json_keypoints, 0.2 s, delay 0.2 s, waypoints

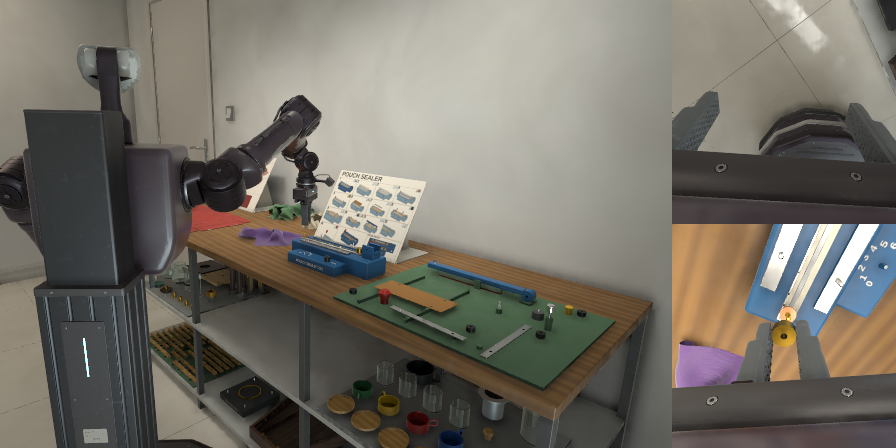R 555 -419 880, 0 0 -100, -94 33 0, 20. L 554 185 648, 0 0 -100, 0 -100 0, 110. Base. Camera -967 -420 1237, 97 -7 -23, -6 -100 2
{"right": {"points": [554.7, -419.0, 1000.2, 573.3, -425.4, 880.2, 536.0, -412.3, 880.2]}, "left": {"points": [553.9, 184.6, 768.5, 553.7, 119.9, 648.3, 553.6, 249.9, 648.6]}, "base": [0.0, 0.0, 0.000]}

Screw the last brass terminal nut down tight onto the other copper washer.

{"right": {"points": [552.8, -414.7, 982.2, 562.3, -418.1, 862.2, 543.5, -411.3, 862.2]}, "left": {"points": [554.0, 184.9, 768.3, 553.9, 120.1, 648.2, 553.8, 250.1, 648.3]}, "base": [-0.3, -0.1, 0.000]}
